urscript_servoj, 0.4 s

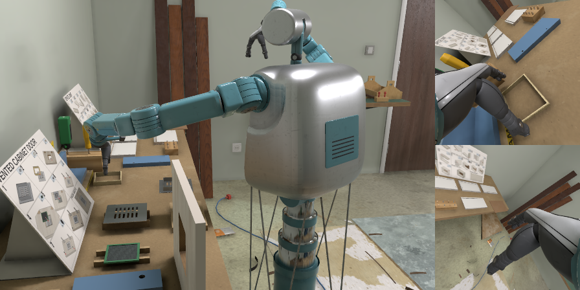R joints 108 42 -51 97 73 -112 45, 502 -242 448, 0 0 -100, 100 0 0, 96, tips 15 -12 123, 21 106 124, 4 106 125. L joints 64 65 -65 63 106 -49 -43, 549 494 57, 0 0 -100, -89 45 0, 96, tips 15 21 118, 21 -113 121, 4 -116 120. Torso joints 320. Base. Camera -874 1104 602, 74 -60 -29, -63 -78 1
servoj([1.8882, 0.7257, -0.8977, 1.6875, 1.2665, -1.9559, 0.7916]) # right
rq_move(0) # right
set_thumb([0.015, -0.012, 0.123]) # right
set_index([0.021, 0.106, 0.124]) # right
set_middle([0.004, 0.106, 0.125]) # right
servoj([1.1118, 1.1429, -1.1342, 1.0940, 1.8439, -0.8583, -0.7515]) # left
rq_move(0) # left
set_thumb([0.015, 0.021, 0.118]) # left
set_index([0.021, -0.113, 0.121]) # left
set_middle([0.004, -0.116, 0.120]) # left
set_torso([0.320])
set_base([0.000, 0.000, 0.0000])

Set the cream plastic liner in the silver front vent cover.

servoj([1.0831, 1.1102, -1.1341, 1.0586, 1.8415, -0.8328, -0.7735]) # left
set_index([0.021, -0.116, 0.118]) # left
